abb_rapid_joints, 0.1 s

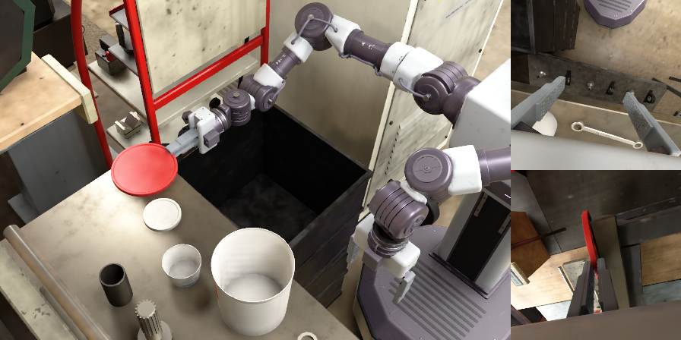R joints 9 90 -42 92 34 -1 -1, 588 -588 6, 100 0 0, 0 1 -100, 8. L joints 143 -9 -138 83 -36 58 -172, 513 -28 75, 0 0 -100, 0 100 0, 104. Torso joints 530. Camera 1054 198 1093, -43 -44 -79, -72 69 1
T_ROB_R: MoveAbsJ [9.0,89.6,-42.4,91.6,33.7,-1.3,-0.8], vmax, fine, tool0;
T_ROB_R: g_MoveTo 8.4;
T_ROB_L: MoveAbsJ [143.0,-8.6,-137.9,83.4,-36.1,57.7,-172.2], vmax, fine, tool0;
T_ROB_L: g_MoveTo 104.0;
Set_torso [530.1];

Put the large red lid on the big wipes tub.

T_ROB_R: MoveAbsJ [9.0,90.0,-42.4,91.9,33.7,-1.5,-0.6], vmax, fine, tool0;
T_ROB_R: g_MoveTo 0.0;
